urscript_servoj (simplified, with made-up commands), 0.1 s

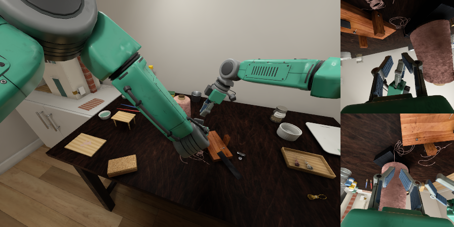R joints 102 15 65 58 -49 -65 -56, 655 -90 141, -1 38 -92, -100 3 2, 14. L joints 123 -12 43 106 -140 -52 136, 550 -67 132, 80 -22 -55, 27 96 0, 23. Torso joints 255. Base. Camera 132 7 514, 80 9 -60, 11 -99 0
right: servoj([1.7746, 0.2563, 1.1271, 1.0149, -0.8505, -1.1328, -0.9757])
right: rq_move(225)
left: servoj([2.1401, -0.2090, 0.7496, 1.8422, -2.4432, -0.9133, 2.3673])
left: rq_move(204)
set_torso([0.255])
set_base([0.000, 0.000, 0.0000])

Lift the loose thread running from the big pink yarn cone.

right: servoj([1.7020, 0.2023, 1.1385, 0.8984, -0.8453, -1.1351, -1.1071])
left: servoj([2.1405, -0.2069, 0.7483, 1.8443, -2.4451, -0.9105, 2.3671])
set_base([0.000, 0.000, -0.0003])
